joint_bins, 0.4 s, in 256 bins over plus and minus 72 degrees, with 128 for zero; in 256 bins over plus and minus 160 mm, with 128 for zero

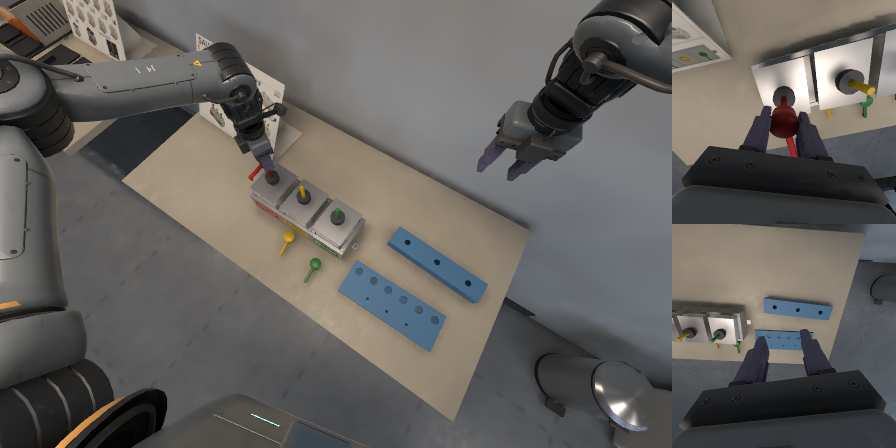R joints 125 20 -126 81 -74 36 -34, 570 -181 459, 1 0 -100, -2 -100 0, 46. L joints 103 41 -125 80 -65 14 -91, 559 351 250, 0 0 -100, -64 -77 -1, 36. Torso joints 508. Base. Head 19 69. Camera 213 18 866, 35 12 -93, 32 -95 0

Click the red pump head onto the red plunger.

128 128 128 128 128 128 128 123 124 127 128 126 131 127 128 71 128 128 128 128 128 128
